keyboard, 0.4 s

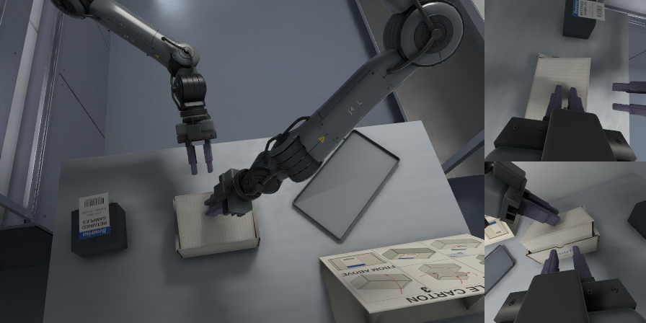R -100 807 386, 14 52 -84, -99 10 -10, 30. L -70 798 278, -60 80 -8, -14 0 99, 16. Base. Camera 1792, 0 89 45, 100 0 0

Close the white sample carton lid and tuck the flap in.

R> a70 f4 w12 e8 l22 L> a1 f25 w5 x1
